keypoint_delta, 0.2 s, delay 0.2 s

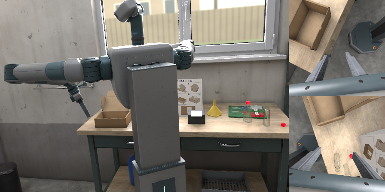R -46 465 1731, 0 100 0, 57 0 82, 108. L -423 529 1582, 32 94 12, 35 0 -94, 60. Base. Camera 690, -2 26 96, 100 8 0

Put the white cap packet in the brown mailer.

R501501501499499500499499500 L501500501499500500499501500 B491428560
